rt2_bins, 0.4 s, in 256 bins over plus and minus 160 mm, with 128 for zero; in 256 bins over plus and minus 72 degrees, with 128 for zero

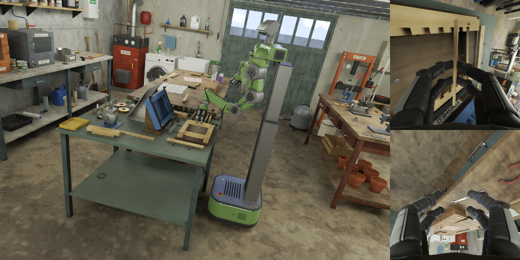R 240 -621 254, 27 -33 -91, 77 64 0, 48, tips 18 -32 147, 18 32 146, -18 32 146, -18 -32 146. L 417 168 92, 3 68 -74, 10 73 68, 0, tips 18 8 146, 18 -8 146, -18 -8 145, -18 8 146. Base. Camera 148 2055 833, 14 -91 -39, -97 -21 14

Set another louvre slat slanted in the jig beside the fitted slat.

0 128 128 128 128 128 128 157 128 128 128 128 128 128 128 128 128 128 128 128 131 155 116 131 125 135 255 128 128 128 128 128 128 128 128 128 128 128 128 128 128 128
